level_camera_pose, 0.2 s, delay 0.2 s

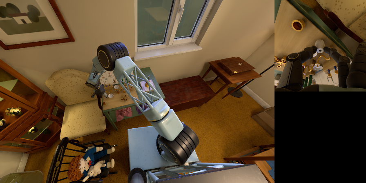R -367 899 593, 8 98 16, -81 -3 58, 19, tips 0 -22 176, 30 121 160, 0 20 178, -30 124 157. Base. Head -7 54. Camera 1741, 0 81 58, 100 0 0
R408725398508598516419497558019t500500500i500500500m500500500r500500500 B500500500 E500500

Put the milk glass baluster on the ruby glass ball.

R408725398508598516419497558001t500513495i500495504m500480492r500494504
